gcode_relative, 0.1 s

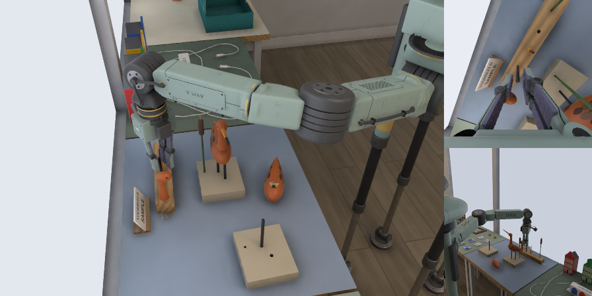R 776 -304 874, 0 0 -100, -100 -6 0, 20. Camera 1057 380 1522, -43 -63 -65, -81 58 -3

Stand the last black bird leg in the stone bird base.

G91 G1 X0.1 Y0.0 Z-0.9 A0.0 B0.0 C0.0 S0.0
